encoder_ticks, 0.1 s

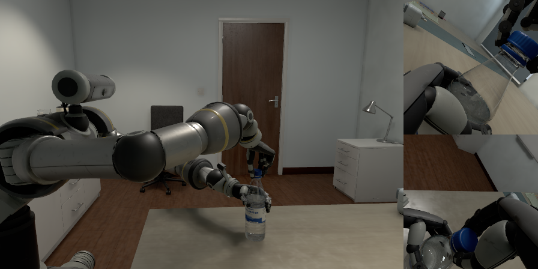R joints 139 33 -87 82 -93 61 -165, 828 -72 209, 1 0 -100, 80 59 1, 23, tips 13 17 104, 21 54 107, 5 51 106, -8 34 48, -18 33 44. L joints 101 26 -72 84 -145 10 -69, 827 -85 118, 6 -98 -18, -100 -6 -1, 42, tips 13 -9 104, 18 -64 105, 4 -65 105, -10 -69 102, -22 -76 92. Torso joints 81. Camera 625 -847 466, 4 98 -17, 100 -5 0
3631,2422,1053,2977,984,2746,166,23,13,17,104,21,54,107,5,51,106,-8,34,48,-18,33,44,3193,2343,1233,3003,403,2159,1262,42,13,-9,104,18,-64,105,4,-65,105,-10,-69,102,-22,-76,92,81

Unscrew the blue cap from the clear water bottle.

3633,2421,1055,2974,987,2750,166,23,13,17,104,20,54,106,5,51,106,-8,34,48,-17,34,44,3193,2344,1225,2995,410,2150,1263,27,11,-44,95,17,-50,102,4,-54,102,-9,-65,102,-23,-73,93,80
